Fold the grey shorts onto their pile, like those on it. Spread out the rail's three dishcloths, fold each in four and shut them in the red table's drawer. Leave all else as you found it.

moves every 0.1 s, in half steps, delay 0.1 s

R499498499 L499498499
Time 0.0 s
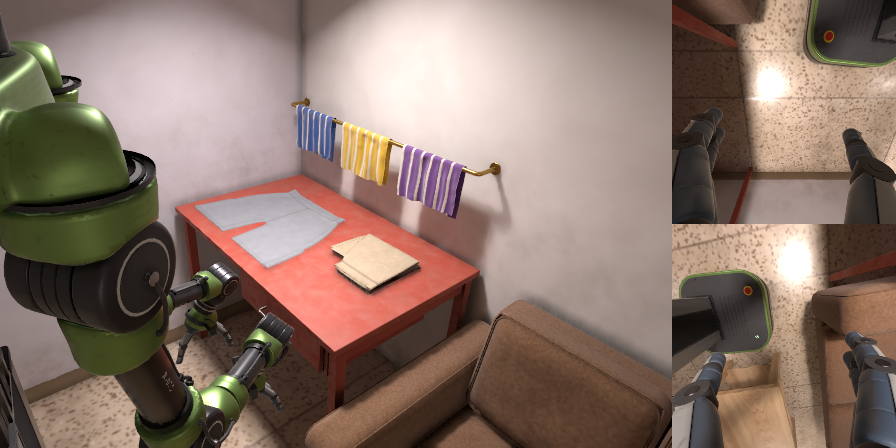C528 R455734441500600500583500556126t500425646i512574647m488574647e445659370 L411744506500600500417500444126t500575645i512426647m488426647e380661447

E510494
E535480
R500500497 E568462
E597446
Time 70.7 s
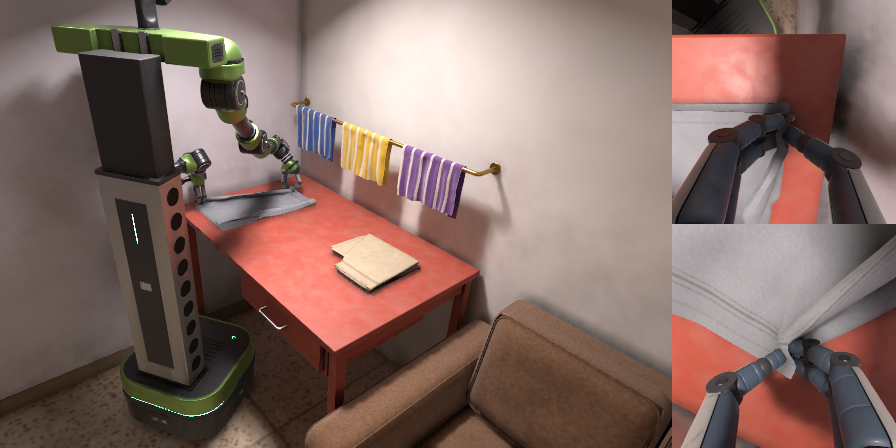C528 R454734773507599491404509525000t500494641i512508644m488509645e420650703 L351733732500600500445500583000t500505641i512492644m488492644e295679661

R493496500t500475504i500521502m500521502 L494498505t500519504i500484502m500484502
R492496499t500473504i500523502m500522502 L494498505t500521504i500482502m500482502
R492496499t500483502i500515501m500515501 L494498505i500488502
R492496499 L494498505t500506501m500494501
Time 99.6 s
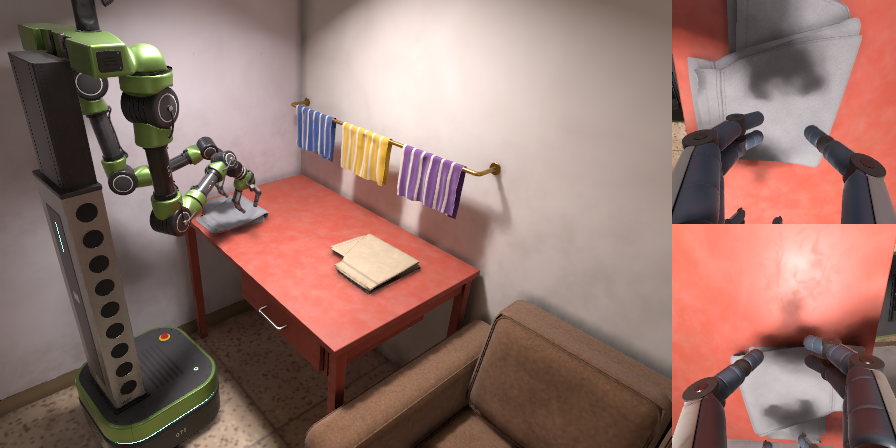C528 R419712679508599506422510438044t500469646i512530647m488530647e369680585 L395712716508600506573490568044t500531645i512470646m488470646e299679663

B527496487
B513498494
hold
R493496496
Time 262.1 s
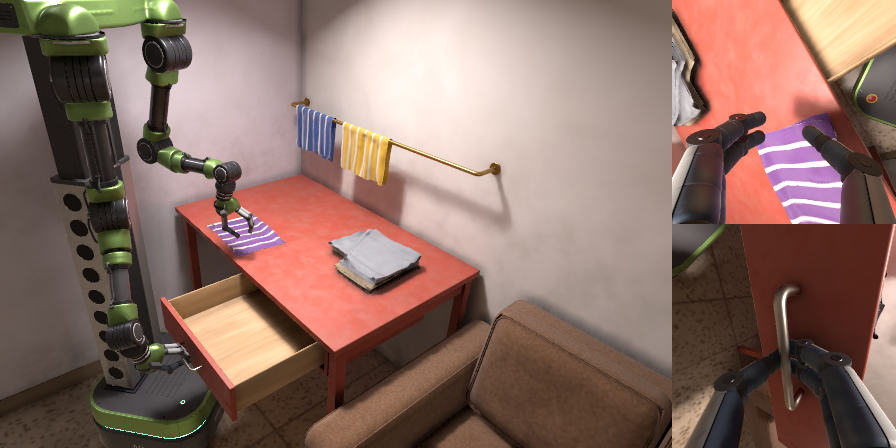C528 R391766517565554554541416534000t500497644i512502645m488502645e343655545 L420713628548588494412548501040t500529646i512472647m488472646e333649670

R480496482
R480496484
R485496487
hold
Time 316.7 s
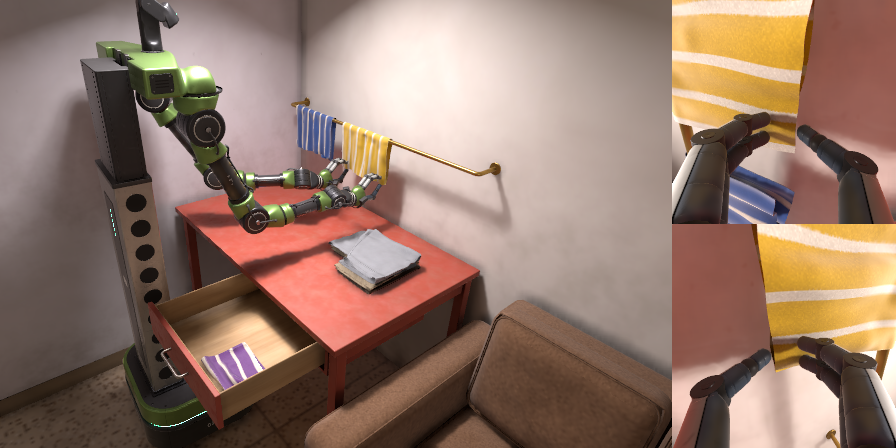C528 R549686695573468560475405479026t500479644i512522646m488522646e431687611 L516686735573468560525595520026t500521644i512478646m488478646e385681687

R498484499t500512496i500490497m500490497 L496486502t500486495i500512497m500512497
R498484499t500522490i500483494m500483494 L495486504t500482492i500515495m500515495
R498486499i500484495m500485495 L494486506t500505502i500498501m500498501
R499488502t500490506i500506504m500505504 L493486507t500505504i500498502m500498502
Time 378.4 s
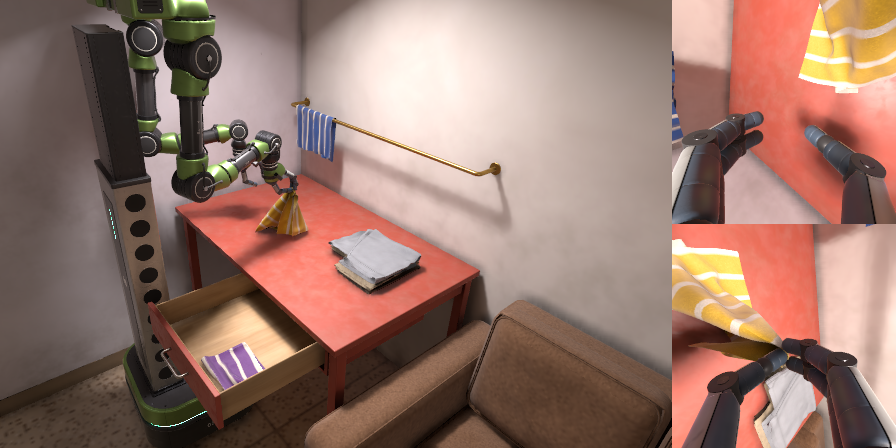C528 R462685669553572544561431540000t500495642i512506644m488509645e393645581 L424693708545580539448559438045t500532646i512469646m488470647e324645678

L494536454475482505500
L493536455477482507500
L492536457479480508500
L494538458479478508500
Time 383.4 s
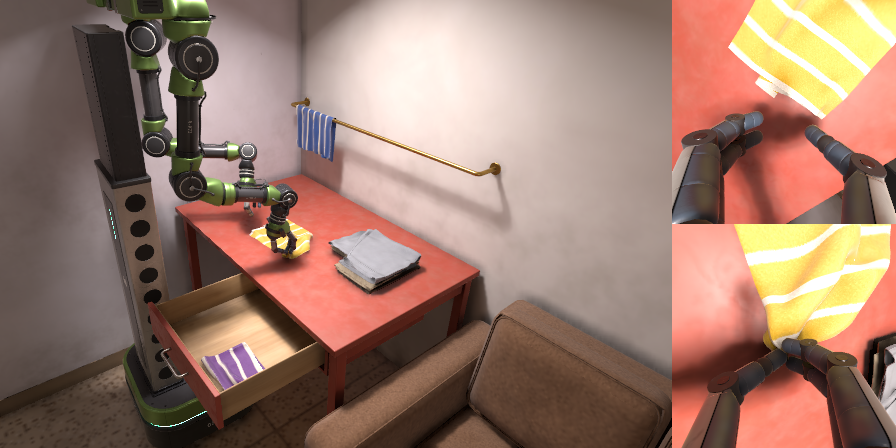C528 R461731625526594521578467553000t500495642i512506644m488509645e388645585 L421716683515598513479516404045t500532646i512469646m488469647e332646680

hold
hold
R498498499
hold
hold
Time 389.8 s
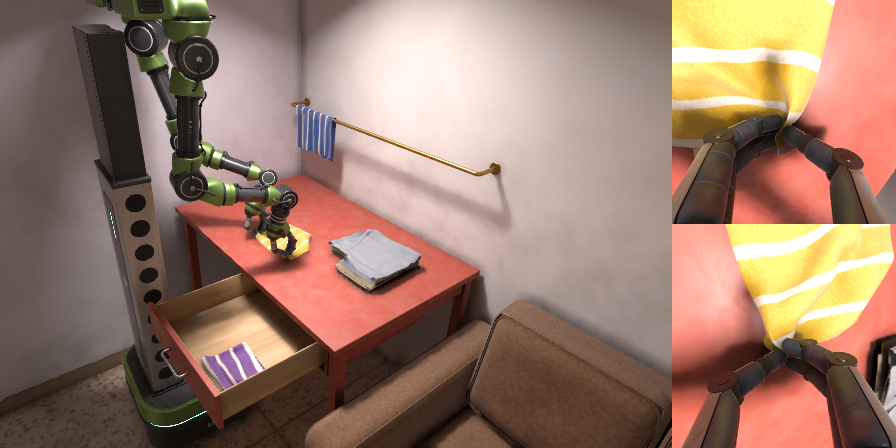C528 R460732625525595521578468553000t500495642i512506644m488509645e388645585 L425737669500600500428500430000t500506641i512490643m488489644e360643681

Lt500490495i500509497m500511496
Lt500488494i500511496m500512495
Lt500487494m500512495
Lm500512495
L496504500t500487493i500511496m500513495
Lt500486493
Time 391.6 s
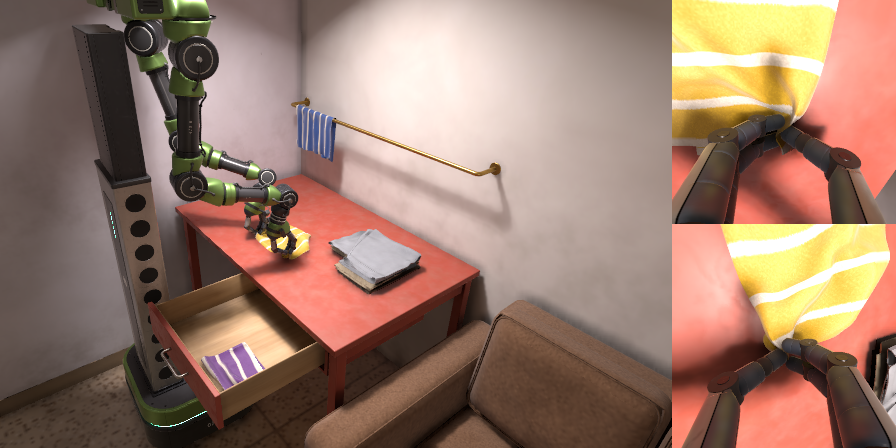C528 R461731625525595521578467553000t500495642i512506644m488509645e388645584 L425735669503600502428504431000t500505641i512492644m488491644e357644681

R497476508501500498500 L497464505510502488500
R496472510502500497500 L497458508512504484500
R497468512503500495500 L497456512514504483500
R496464517505500492500 L496452517515504484500
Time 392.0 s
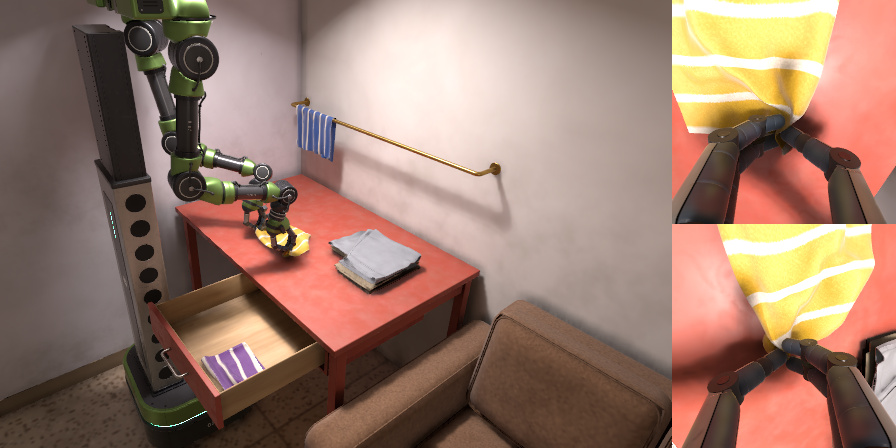C528 R460727627526594522578466553000t500495642i512506644m488509645e386645583 L425729670511599509428514433000t500505641i512492644m488491644e348645680

R498458522508498491500 L498450522514502485500
R496456528508498491500 L496450528514502485500
R497454531508498491500 L496450533512502484500
R496454536506498490500 L495452537514502485500
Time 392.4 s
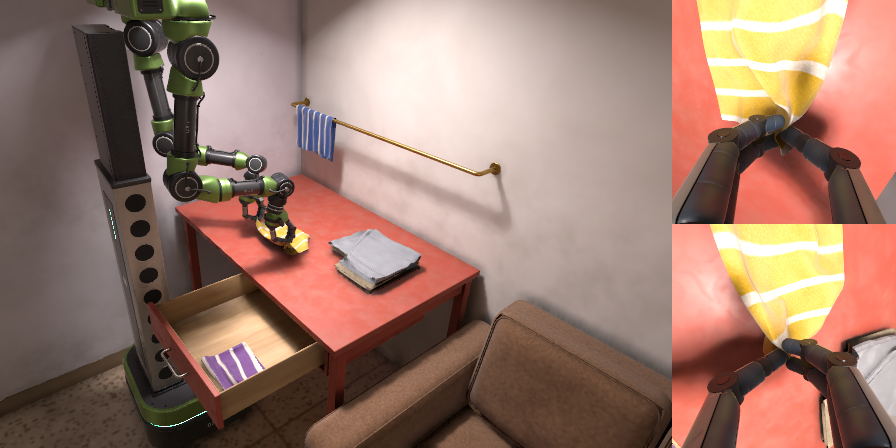C528 R460719631531592526575460552000t500495642i512506644m488509645e384644581 L425720675520596517428526435000t500505641i512492644m488491644e341646681

R495452537508498488500 L495452537514502485500
R494454539509498489500 L494454539514502485500
R496454540509498489500 L495456542514502485500
R497456538508498491500 L495458542514500485500
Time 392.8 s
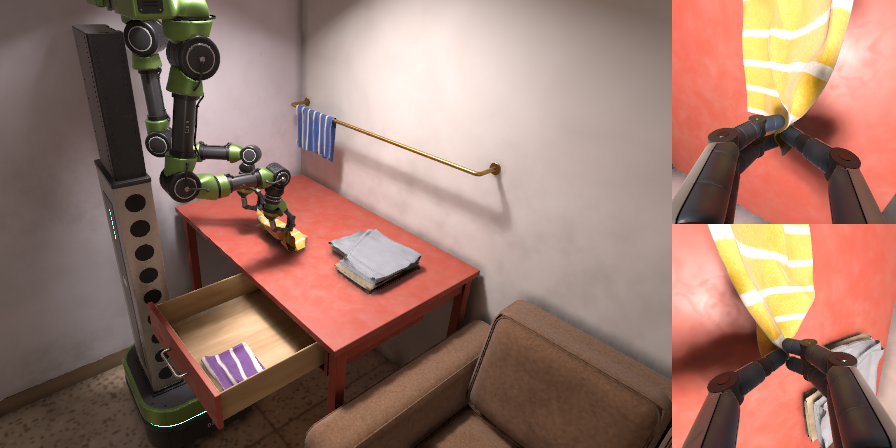C528 R460712637536588529572453551000t500495642i512506644m488509645e384644579 L425713681528593523430536438000t500505641i512492644m488491644e336646681

R497456538506498490500 L495458542514500485500
R496458540506498490500 L496458540511500486500
R496460540507500493500 L496460540509502489500
R497462541507500493500 L497460541508502491500
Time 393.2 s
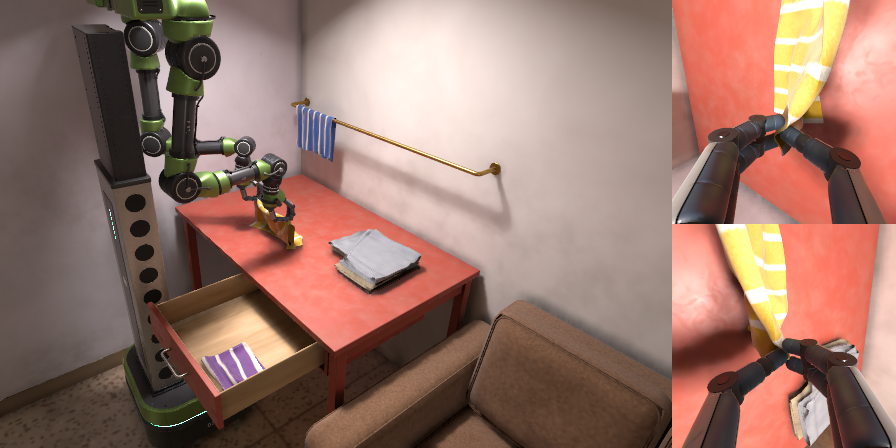C528 R460704644541585533569447550000t500495642i512506644m488509645e384644577 L424705688536588530434547442000t500505641i512492644m488491644e330646681

R497462541507500493500 L496462543508500491500
R499462542505498492500 L498462544511500490500
R498462544507498493500 L497462546511500490500
R497462546507498493500 L497462546509500489500
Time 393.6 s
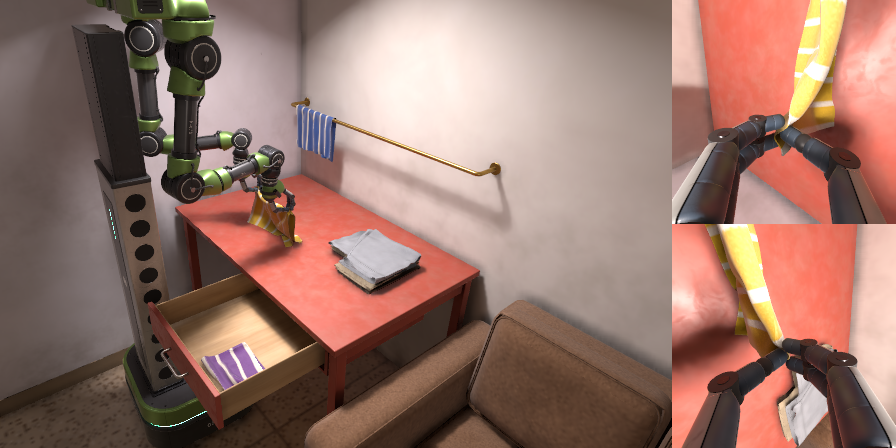C528 R460697653545581537566442548000t500495642i512506644m488509645e388644577 L424697697542584535436554445000t500505641i512492644m488491644e326646680

R497464546507498493500 L496464547508500491500
R497464546504500493500 L496466547508500491500
R499466547504500493500 L498466548510500492500
R499466547507500493500 L497468546510500492500
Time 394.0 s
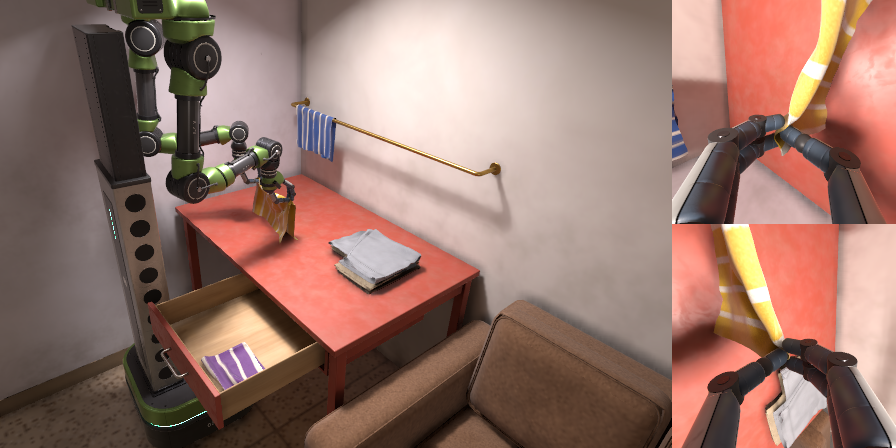C528 R459691660548578540563438546000t500495642i512506644m488509645e390645579 L424692705546580538439560448000t500505641i512492644m488491644e324645679

R499470542507498493500 L498470544508500491500t500486492
R499474539506498494500 L499474539508500491500
R499476535503498495500 L499476535507500493500
R499480528503500495500 L498482529506500494500
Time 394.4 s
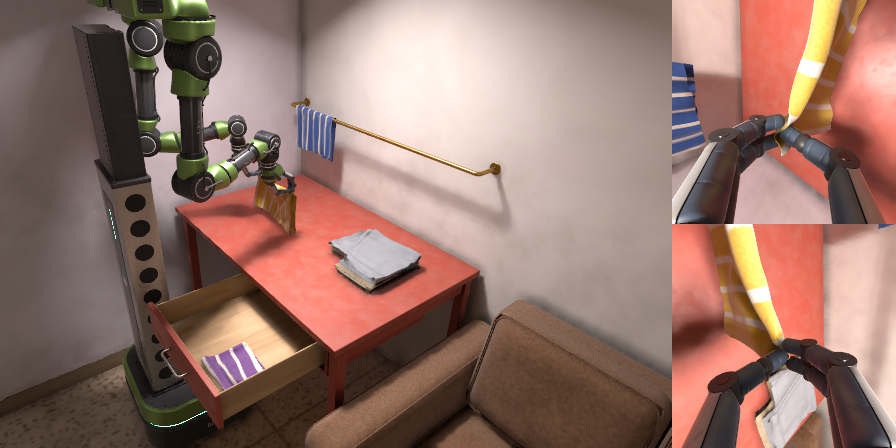C528 R460686668551575543560434544000t500495642i512506644m488509645e394645582 L424686713550576541442565451000t500504641i512492644m488491644e323645678

R499484523 L497486524505500496500
R498488518 L498490518505500496500
R499492513501500498500 L498492511
L498494506
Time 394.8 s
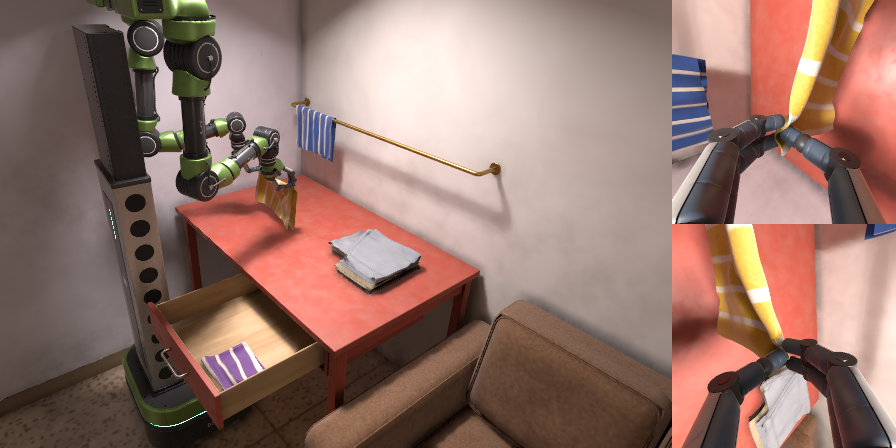C528 R460683673553573544559432543000t500495642i512506644m488509645e396646585 L424684718553573544444569454000t500504641i512492644m488491644e323645677

hold
hold
hold
hold
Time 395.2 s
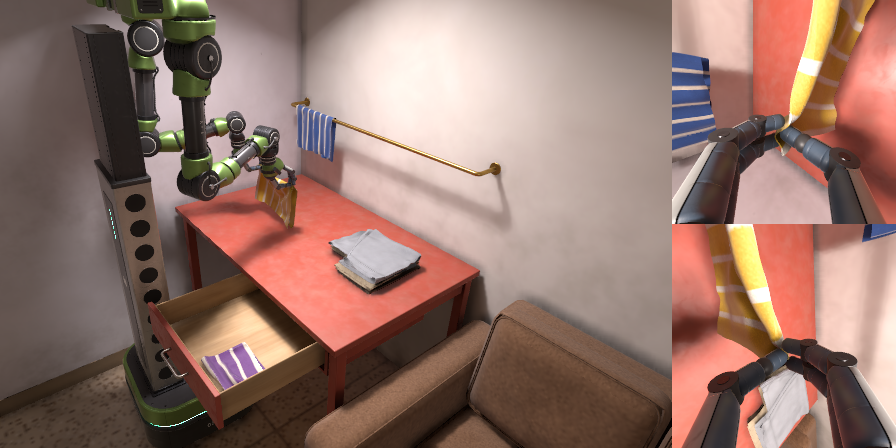C528 R460683674553573544558431543000t500495642i512506644m488509645e396646585 L424683719553572544444569454000t500504641i512492644m488491644e323645677

hold
hold
L498498496
hold
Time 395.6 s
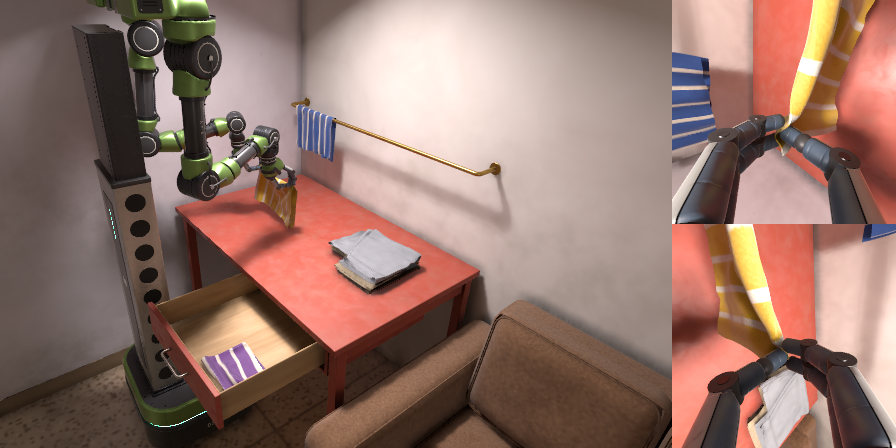C528 R460683674553573544558431543000t500495642i512506644m488509645e396646585 L424683719553572544444569454000t500504641i512492644m488491644e323645677

hold
hold
hold
hold
hold
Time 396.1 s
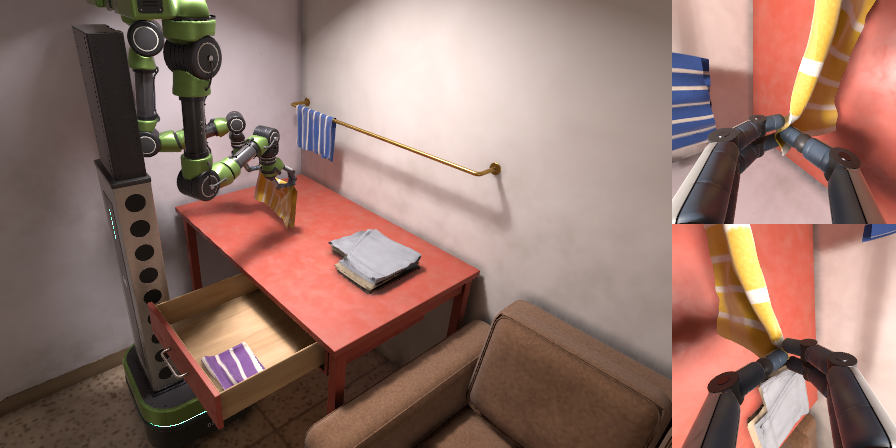C528 R460683674553573544558431543000t500495642i512506644m488509645e396646585 L424683718553572544444569454000t500504641i512492644m488491644e323645677

hold
R500498500 L499500502
R503498502 L502504504
R507500504 L506508506499500502500
R510502506 L510512506
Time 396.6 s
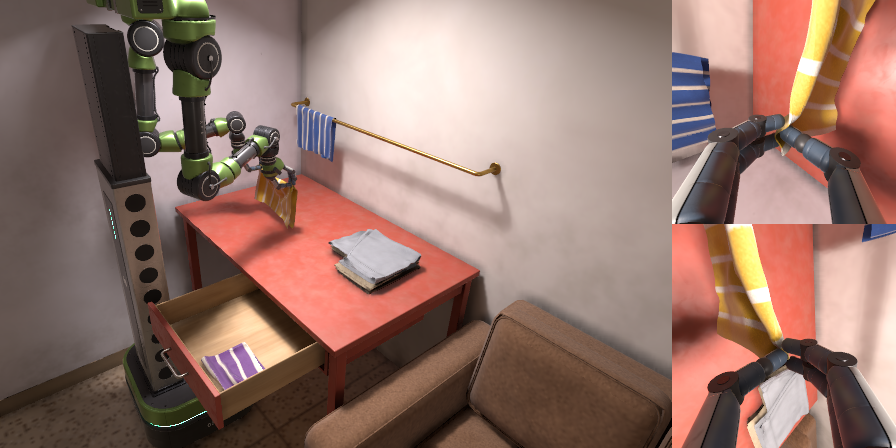C528 R460682674553573544558431543000t500495642i512506644m488509645e397646586 L424684719553572544444569454000t500504641i512492644m488491644e324645677

R512502508 L512514508498500503500
R512504508 L509518508
R508506505499500502500 L507520507496500502500
R505508503 L502522504496500502500
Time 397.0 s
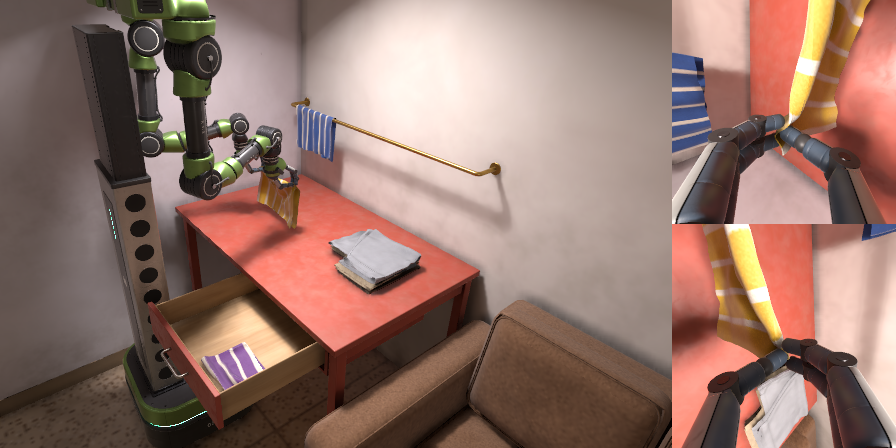C528 R462683676553573544558431543000t500495642i512506644m488509645e398646587 L426686720552574543443568453000t500504641i512492644m488491644e326646678

R497510498499500502500 L497522498495500504500
R488514490498500503500 L489522491
R479516482 L482520484497500505500
R472518477495500504500 L473520478
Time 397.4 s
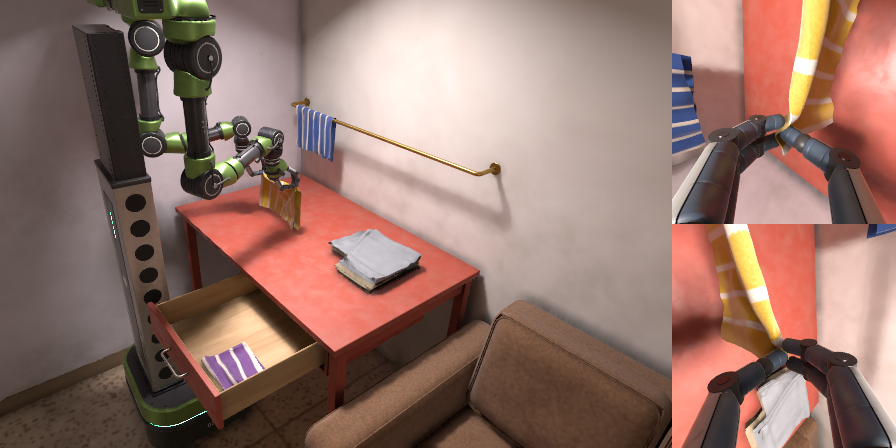C528 R462685676552574543559433544000t500495642i512506644m488509645e398646588 L426690721550576541442565451000t500504641i512492644m488491644e327646678

R467520474495500504500 L470520476497500505500
R468522472495500504500 L468520475497500505500
R470524473497500505500 L471522474495500504500
R470526473496500507500 L473524476494500506500
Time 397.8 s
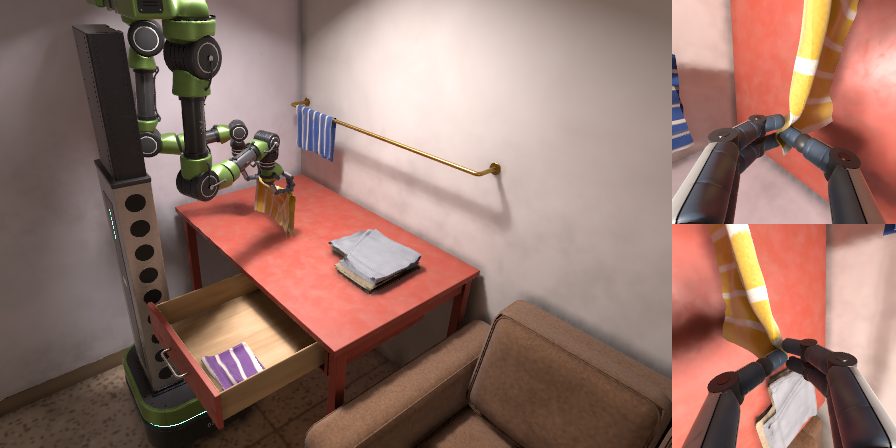C528 R457689672550576541561435546000t500495642i512506644m488509645e396646584 L422694717548578540440563450000t500504641i512492644m488491644e323645677

R468528475495500508500 L472526477494500506500
R467530474493500507500 L472524477496500507500
R468530475493500507500 L470526476496500507500
R470530473496500507500 L468528475494500506500
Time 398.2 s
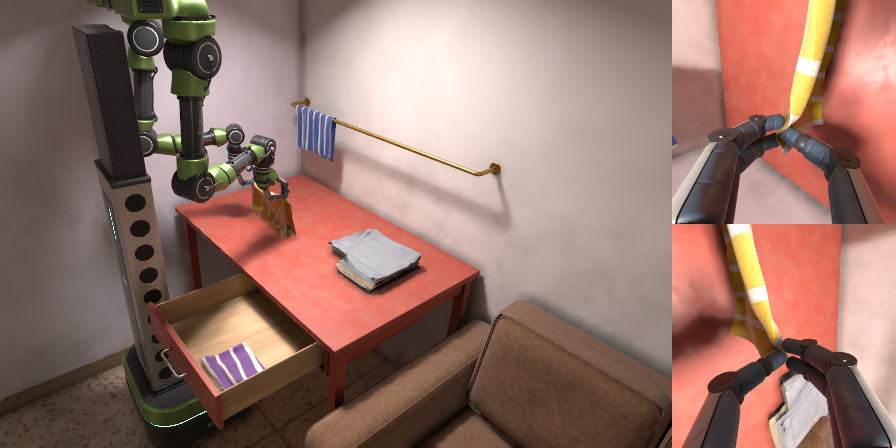C528 R451695667546580538564440548000t500495642i512506644m488509645e393645579 L416699712545581537438558448000t500504641i512492644m488491644e319644676

R468532472496500507500 L468528475494502506500
R466534471496500507500 L468528475494502506500
R467534474493500507500 L468530475495500508500
R467534474493500507500 L468530475495500508500
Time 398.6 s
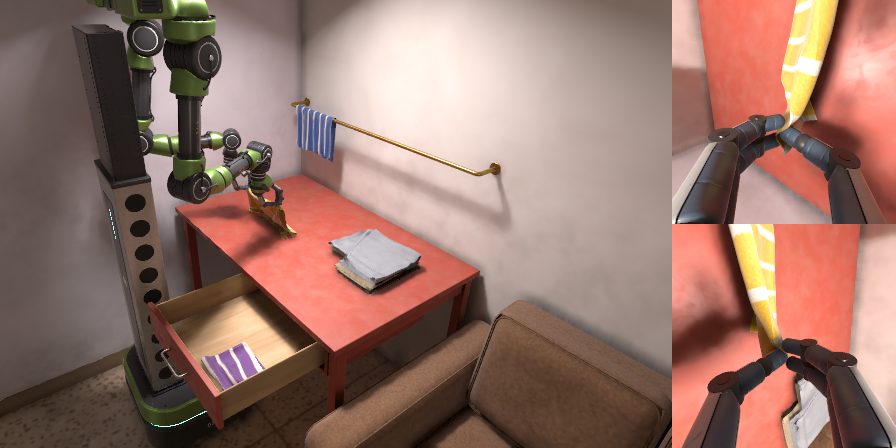C528 R447700662544582536566443549000t500495642i512506644m488509645e392644576 L412704708542584535436555447000t500504641i512492644m488491644e316644675

R467534474493500507500 L470530473494500506500
R468534472496500507500 L470530473494500506500
R468534472496500507500 L468530475494500506500
R468534472495498508500 L470530476496500507500
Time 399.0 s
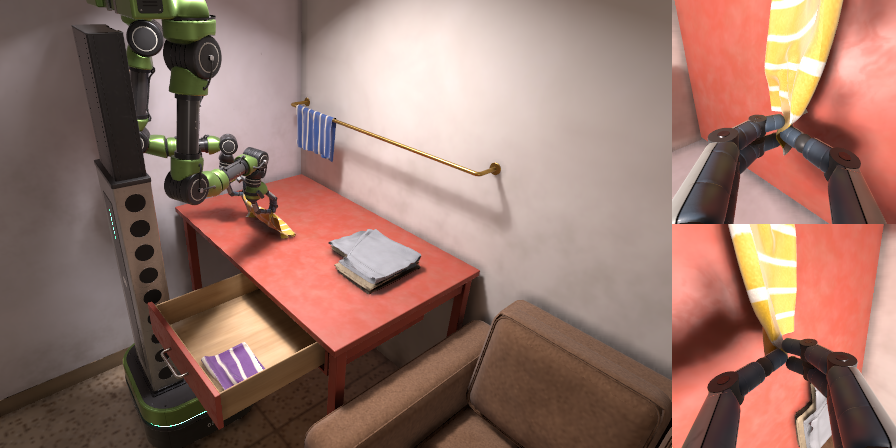C528 R441706658540586533569448551000t500495642i512506644m488509645e390644573 L406710704539587532433550445000t500505641i512492644m488491644e313643675

R468536475495498508500 L472530477496500507500
R468536475493500507500 L470532476493500507500
R471538474493500507500 L470534476493500507500
R471536474493500507500 L470534476494500506500
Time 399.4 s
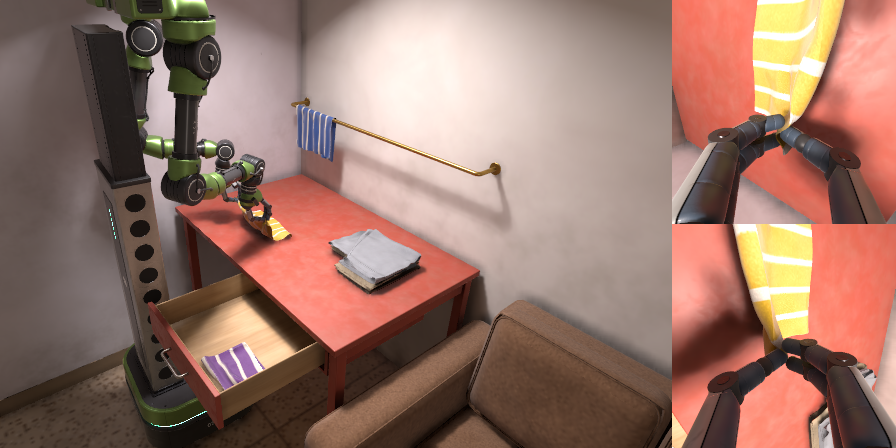C528 R435713653536588530570453554000t500495642i512506644m488509645e389643570 L401715700535589529431545443000t500505641i512492644m488491644e311643675

R470536476495500508500 L472534477494500506500
R468538475495500508500 L472532477494500506500
R468538475495500508500 L472532477494500506500
R470536473493500507500 L472532477496500507500
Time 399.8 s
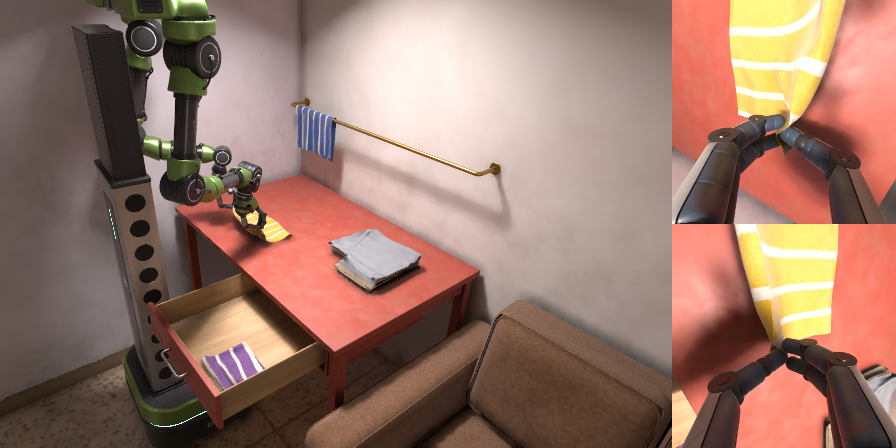C528 R430719649532591526573459555000t500495642i512506644m488509645e389643568 L396721696531591526430541441000t500505641i512492644m488491644e309642676

R471534474493500507500 L472532477496500507500
R470534476493500507500 L472530477493500507500
R472532477495500508500 L473528478493500507500
R473530478496500507500 L475524479493500507500
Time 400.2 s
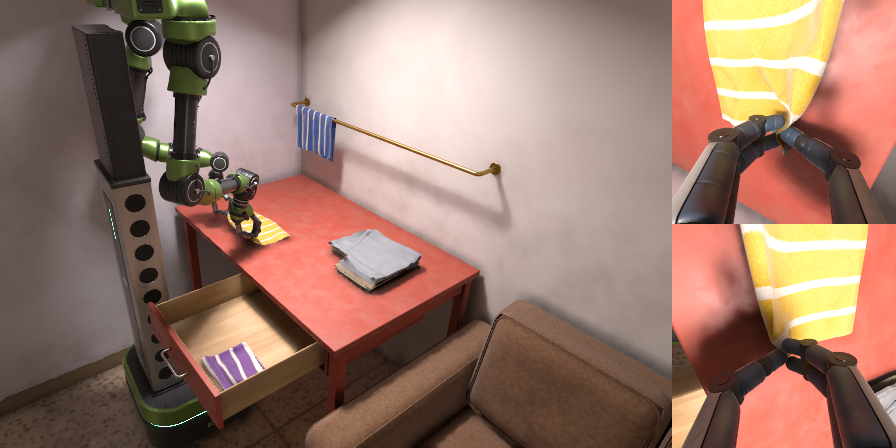C528 R425726644527594522574465557000t500495642i512506645m488509645e389642566 L391727692528593523428536440000t500505641i512492644m488491644e307642676

R477526480496500507500 L479522482496500507500
R479522482496500507500 L482518484496500507500
R483518486496500507500 L484516488495500504500
R486514489 L488512490495500504500
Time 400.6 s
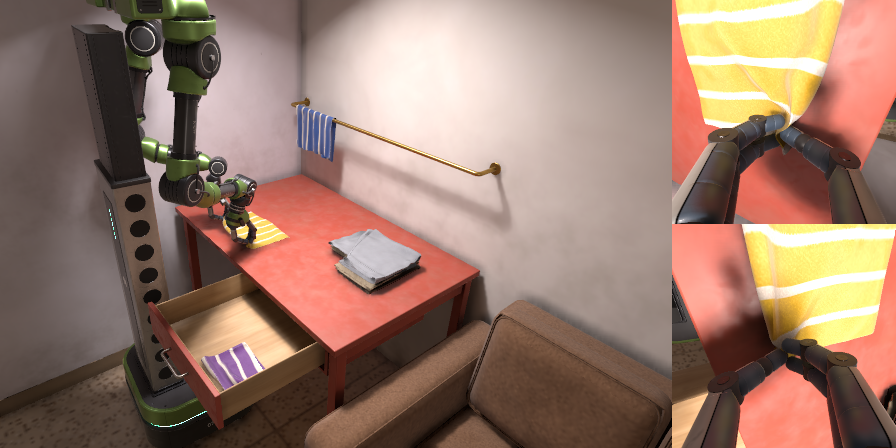C528 R420731641524595520576469558000t500495642i512506645m488508645e390642566 L387731688524595520427531439000t500505641i512492644m488492644e307642677

R489510491498500503500 L490510494
R493506493 L494506494
R495504497
hold
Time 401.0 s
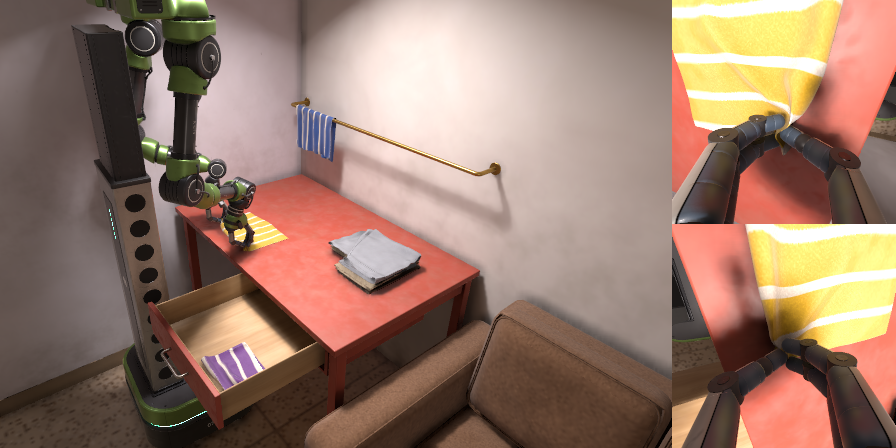C528 R418733639521596518576472558000t500495642i512506645m488508645e390642565 L385733687522596518426528438000t500505641i512492644m488491644e307642677

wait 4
R500500500
L500500500
hold
R500500500
hold
hold
Rt500513493i500489495m500488494 Lt500489494i500510496m500511496
Rt500500499i500500499m500498498 Lt500501499i500500499m500500499
Rt500486503i500513502m500511501 Lt500515503i500488502m500489502
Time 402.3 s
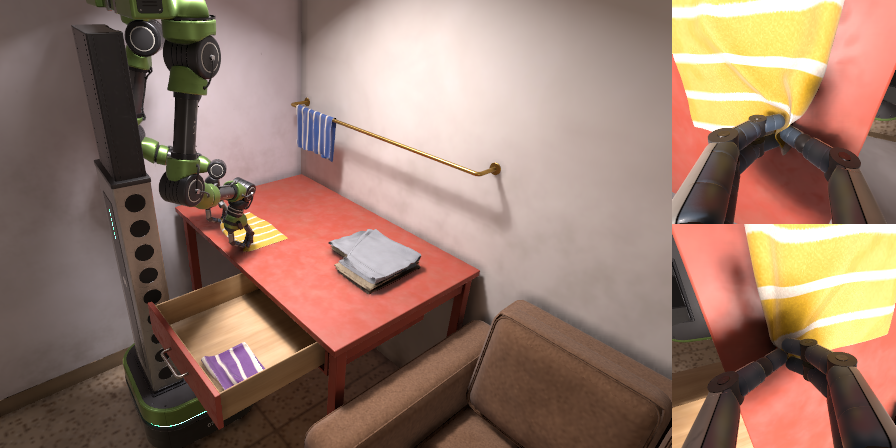C528 R418734639521596518577472558000t500495642i512506645m488509645e390642565 L385734686522596518426528438000t500505641i512492644m488491644e307642677

Rt500480504i500517502m500515502 Lt500520504i500484502m500485502
Rt500481503i500517502m500516502 Lt500519504i500484503m500485503
Rt500490501i500509501m500509501 Lt500510502i500491501m500492501
Rt500497500m500503500 Lt500503501i500497501
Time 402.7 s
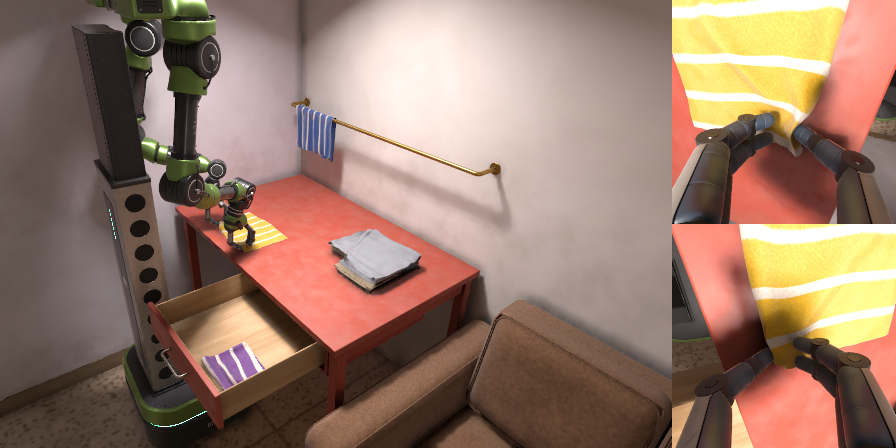C528 R418734639521596518577472558026t500478645i512521646m488521646e390642565 L385734686522596518426528438026t500522645i512479646m488479646e307642677

hold
R497502498 L497500498
R493502493 L492502495
R489502491 L490502494
R491500492 L491500492
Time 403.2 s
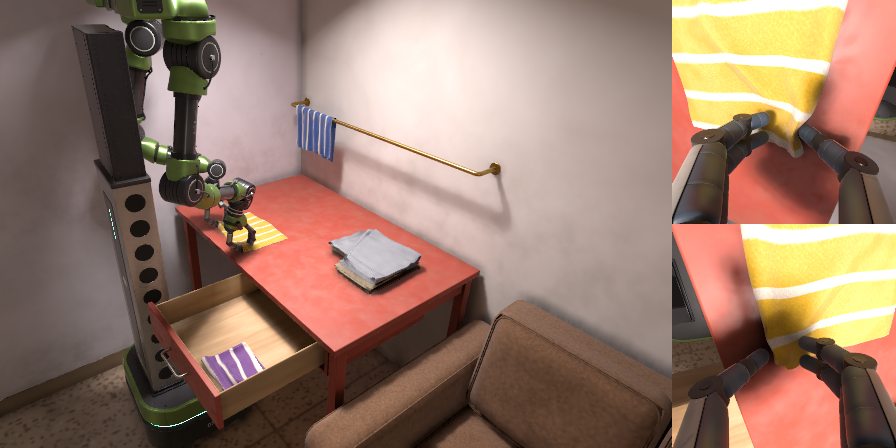C528 R418734639521596518577472558032t500475645i512524647m488524646e390642565 L385734686522596518426528438032t500525646i512476647m488476646e307641677

R492500495 L493498493
R493498496 L494498494
R493498496 L493498496
R494496494 L493498496
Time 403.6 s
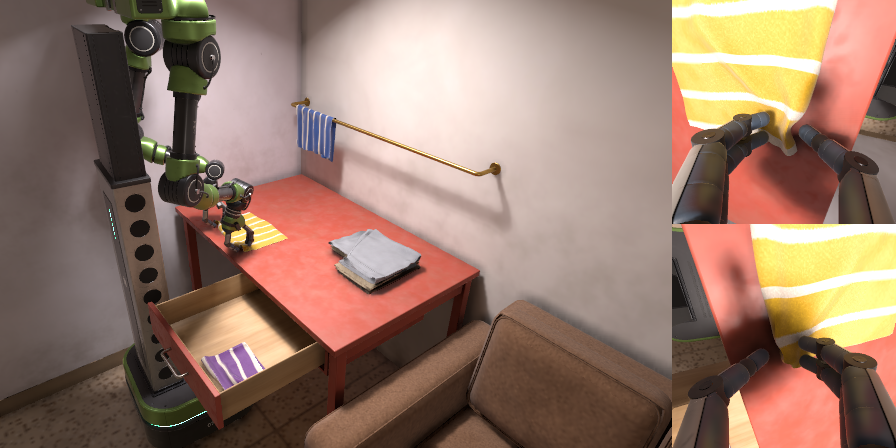C528 R416734637521596518576472558032t500475645i512524647m488524646e390641564 L383734685522596518426528439032t500525646i512476647m488476646e305641678

L493498496
R495498497 L495498497
R493496496497498501500t500494500i500506500m500506500 L493498493499500502500t500506500i500494500m500494500
R491492492494494501500 L484496488498500503500
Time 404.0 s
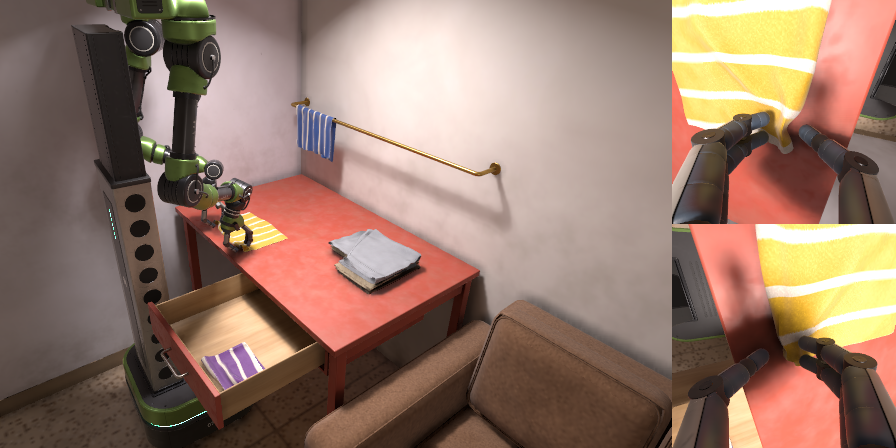C528 R415733637521596518577472558032t500475645i512524647m488524646e390641563 L382733684522596518426528438032t500525646i512476647m488476646e304641678

R491482492496492500500 L480490483
R493474493499494497500 L479484484
R493468496502496497500 L484474488501500498500
R497466498505500496500 L489468491502500497500
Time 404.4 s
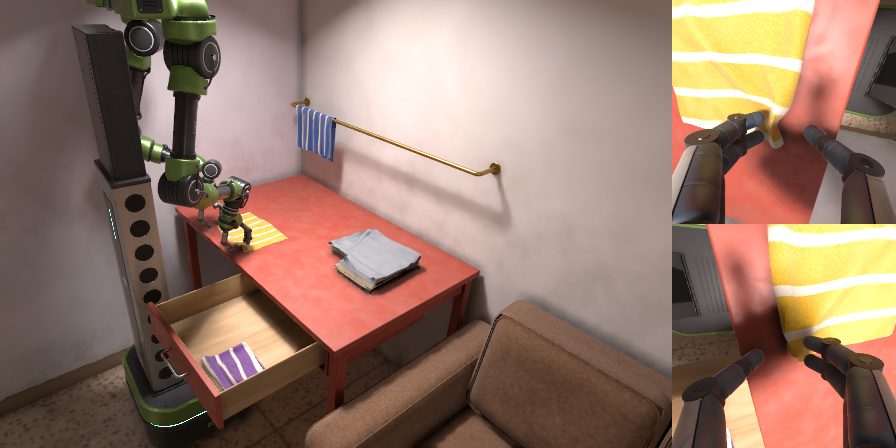C528 R414731636521596517574473561044t500469645i512530647m488530647e390641561 L379732682520596517426527438043t500531646i512470647m488470647e302640679

R500466500505500496500 L496462495503500495500
R502466501503500495500 L500462500504500493500
R502470501503500495500 L503464502
R502474504 L505466503505500496500
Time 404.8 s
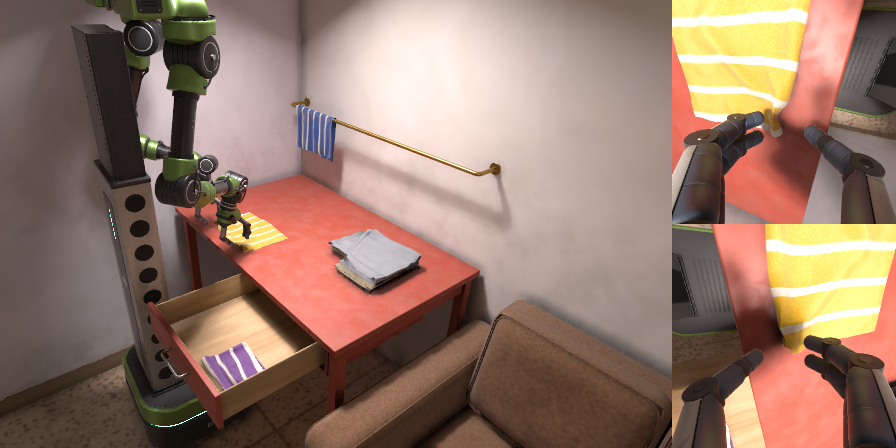C528 R414725635523595519573470561044t500469645i512530647m488530647e390639557 L378726681523596519427530439044t500531646i512470647m488470647e297638680

R503480502502500497500 L503474502
R503488502501500498500 L501484503
L499494502501500498500
hold
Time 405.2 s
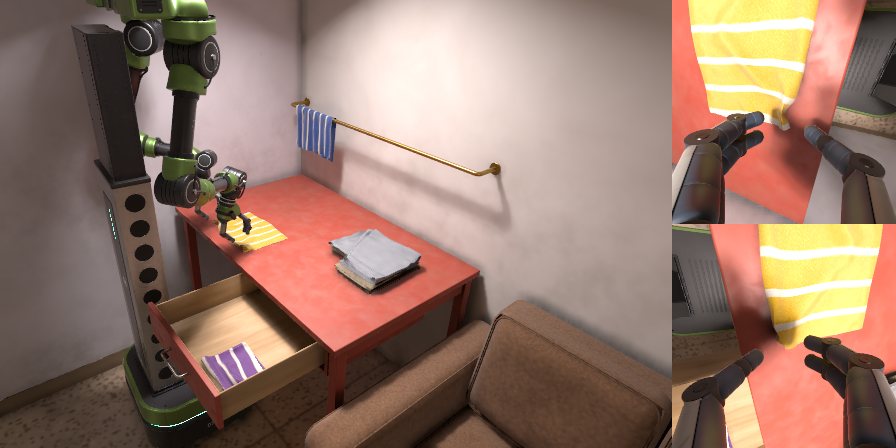C528 R414721636525595521573467561044t500469645i512530647m488530647e390639556 L379721681525595521427532439044t500531646i512470647m488470647e296637681

hold
hold
R509498508502506501500t500499500i500501500m500501500 L503498499498494499500t500501500i500499500m500499500
R520494517502512504500 L507494497496488500500
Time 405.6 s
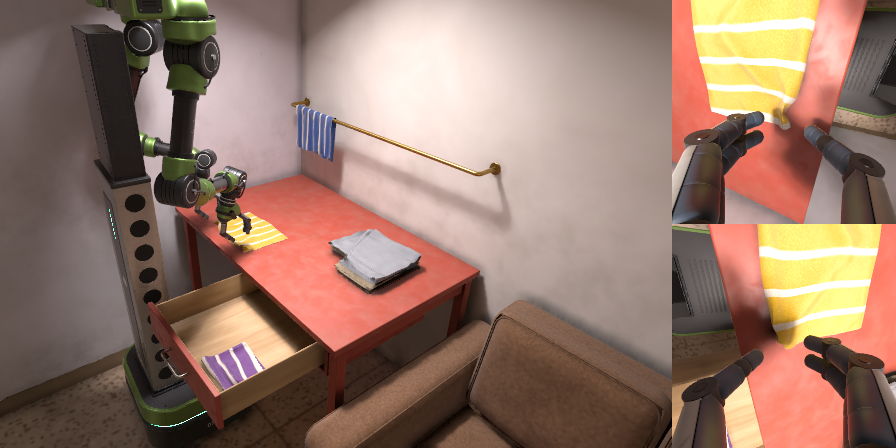C528 R415721636525595521573467560044t500469645i512530647m488530647e390639556 L379721682525595521428533439044t500531646i512470647m488470647e295637681

R536488533506522506500 L512490496491476499500
R547484545507532507500 L515486495489466498500
R557484553509538508500 L518486495488460497500
R556484557508540510500 L518488490487458499500
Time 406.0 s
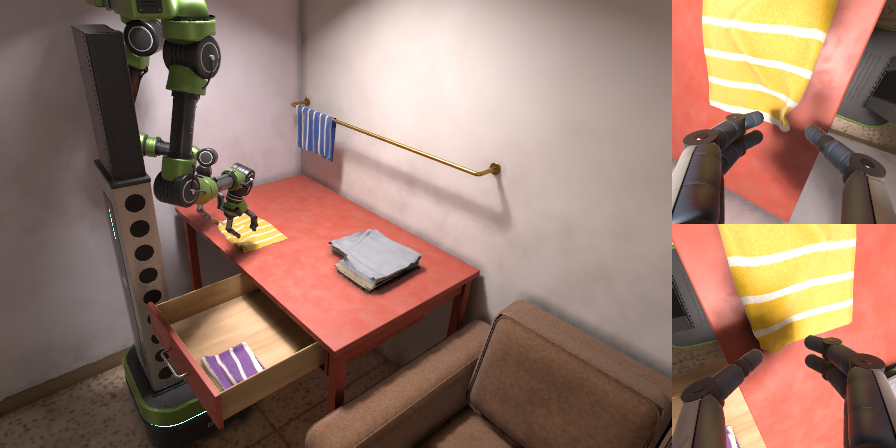C528 R421719642525595520582468548046t500468645i512531647m488531647e388640561 L381719681523595520438530427045t500532646i512469647m488469647e296637680

R553486558508540510500 L519490489485456498500
R549488557508540510500 L520492487485456498500
R545492555510540511500 L520494484486456496500
R540494552510540511500 L521494482486458496500
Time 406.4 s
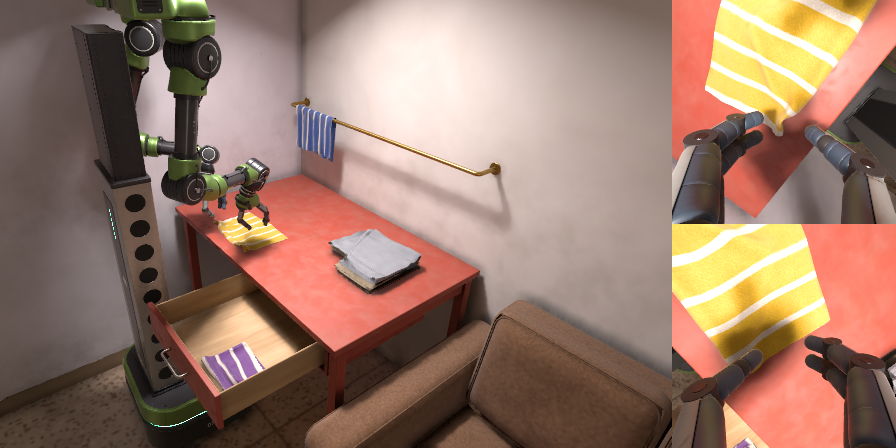C528 R430717652524595519593472525046t500468645i512531647m488531647e389644572 L384717679519597517460524411045t500532646i512469647m488469647e297638678

R534496550507542512500 L518496483488460497500
R529498552502542511500 L518498483488460500500
R522500554500542514500 L516500482488460500500
R516502557499542516500 L516500482489458502500
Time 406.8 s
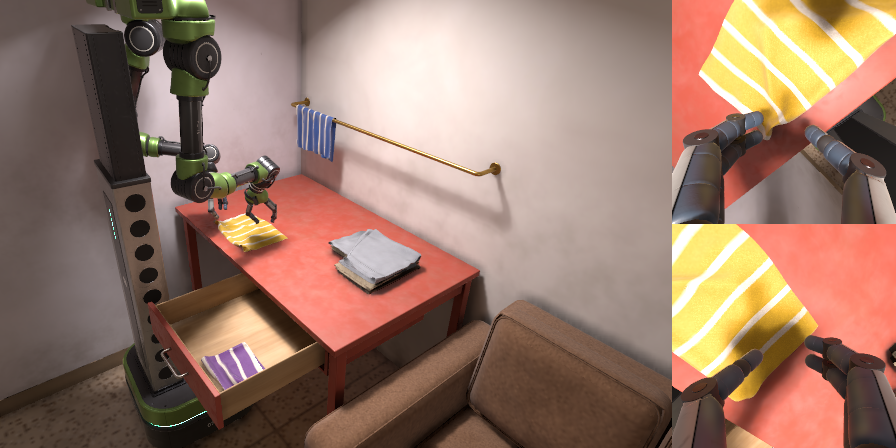C528 R437716663521597515598480496046t500468645i512531647m488531647e395646583 L388717675516598514488516402045t500532646i512469647m488469647e298638678

R509504560499542516500 L515502481489458502500
R505506563499542516500 L517504480490458505500
R499508561499542516500 L516506479490458505500
R494508558499544516500 L518506479490458505500
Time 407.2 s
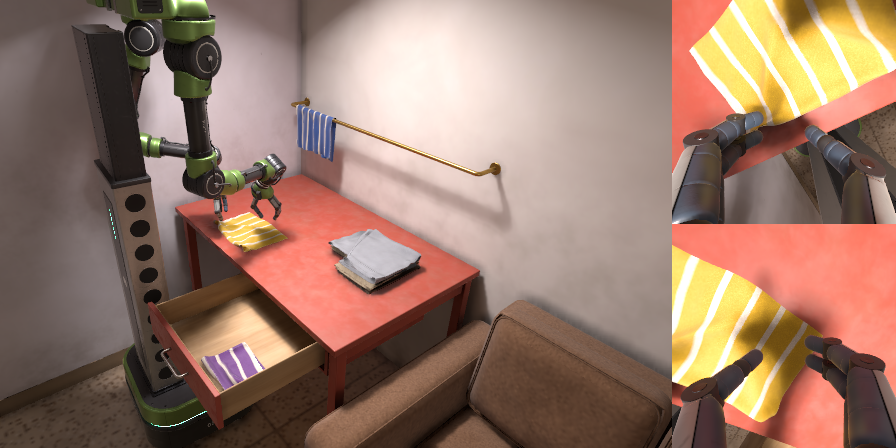C528 R438717672515598510596488474046t500468645i512531647m488531647e399646590 L391718673510599512510511401045t500532646i512469647m488469647e299639679

R488508552498544515500 L520508477491458504500
R487506546498544515500 L521510475491458504500
R483508541497542512500 L519510474489458502500
R481510538497542512500 L519510474489458502500
